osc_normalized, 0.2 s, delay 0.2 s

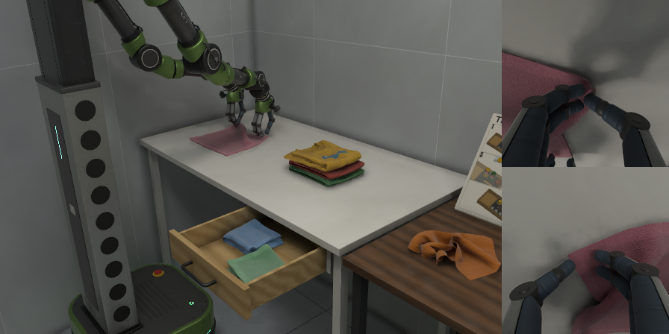R 637 -15 809, -7 4 -100, -99 -15 6, 26, tips 0 -22 146, 12 20 147, -12 21 147. L 640 171 814, -4 -9 -100, 98 19 -6, 0, tips 0 6 142, 12 -9 145, -12 -8 145. Base. Camera -599 -1566 1479, 55 74 -38, 79 -61 -5

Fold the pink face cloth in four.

[0.009, 0.003, -0.004, 0.000, 0.000, 0.000, 0.65, 0.000, 0.021, -0.010, 0.000, -0.012, -0.004, 0.000, -0.016, -0.008, -0.002, 0.001, 0.002, 0.000, 0.000, 0.000, 1.00, 0.000, 0.000, 0.000, 0.000, 0.000, 0.000, 0.000, 0.000, 0.000, 0.000, 0.000, 0.000]
